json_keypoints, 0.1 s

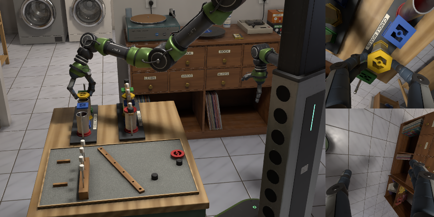R 384 -303 820, 50 -13 -86, 83 -22 51, 126, tips 0 -75 146, 12 74 147, -12 74 147. L 616 571 958, 0 -3 -100, 2 100 -3, 47, tips 0 32 145, 12 -32 147, -12 -32 147. Base. Camera -963 1337 1717, 71 -55 -44, -62 -79 -1
{"right": {"points": [324.5, -286.5, 923.0, 323.5, -286.6, 782.6, 444.6, -318.8, 857.7], "thumb": [0.0, -74.9, 145.6], "index": [11.5, 73.7, 146.7], "middle": [-11.5, 73.7, 146.7]}, "left": {"points": [616.1, 574.6, 1078.4, 616.8, 604.2, 957.4, 615.4, 537.4, 959.5], "thumb": [0.0, 31.7, 144.9], "index": [11.5, -32.2, 146.6], "middle": [-11.5, -32.2, 146.6]}, "base": [0.0, 0.0, 0.000]}

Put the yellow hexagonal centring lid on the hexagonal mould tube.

{"right": {"points": [324.5, -286.5, 923.0, 323.5, -286.7, 782.6, 444.6, -318.8, 857.7], "index": [11.5, 73.6, 146.8], "middle": [-11.5, 73.6, 146.8]}, "left": {"points": [616.9, 573.4, 1067.2, 617.3, 596.6, 946.5, 615.9, 544.2, 947.9], "thumb": [0.0, 19.1, 141.9], "index": [11.5, -20.4, 144.6], "middle": [-11.5, -21.2, 144.7]}}
